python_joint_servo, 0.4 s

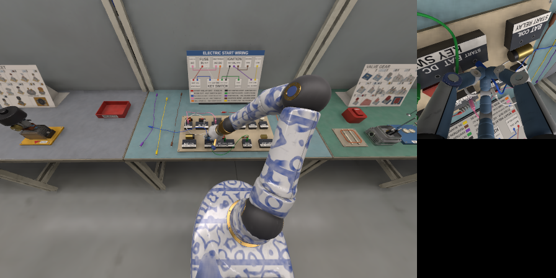R joints 25 40 38 125 -120 0 71, 511 151 79, 33 41 -85, 54 66 52, 0, tips 0 -9 147, 7 2 144, -7 2 144. Torso joints 578. Base. Head 0 55. Camera 12 151 771, 57 0 -82, 0 -100 0
arm.servo_j([0.431, 0.701, 0.661, 2.174, -2.098, -0.001, 1.240])
arm.gripper.move(0.000)
arm.move_thumb(0.000, -0.009, 0.147)
arm.move_index(0.007, 0.002, 0.144)
arm.move_middle(-0.007, 0.002, 0.144)
torso.move(0.578)
base.move(0.000, 0.000, 0.000)
head.move(0.000, 0.960)

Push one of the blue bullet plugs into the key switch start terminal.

arm.servo_j([0.494, 0.718, 0.706, 2.200, -2.113, 0.026, 1.219])
arm.gripper.move(0.003)
arm.move_thumb(0.000, -0.008, 0.147)
arm.move_index(-0.009, -0.005, 0.134)
arm.move_middle(0.009, -0.004, 0.134)
